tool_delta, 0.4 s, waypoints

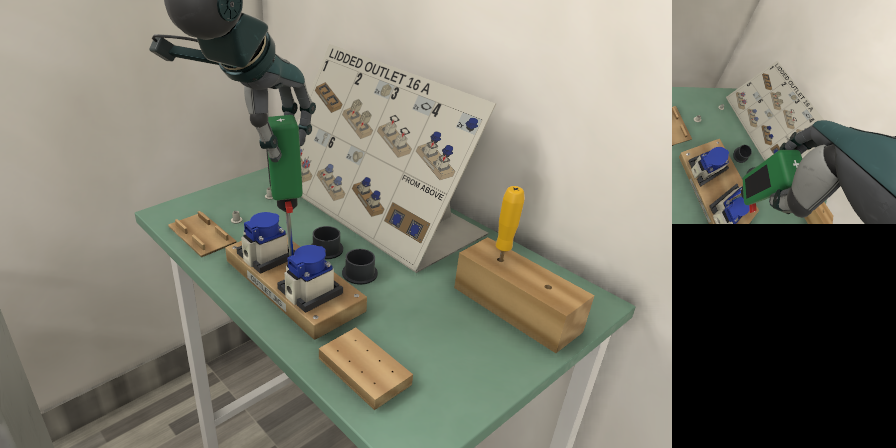R -70 332 719, 5 100 1, 55 -4 84, 38, tips 5 21 123, 24 73 126, 6 76 125. Base. Camera 608, 0 54 84, 100 -1 0

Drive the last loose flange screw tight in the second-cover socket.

R498500498500501501485t509538487i496475492m501483495 B500500500
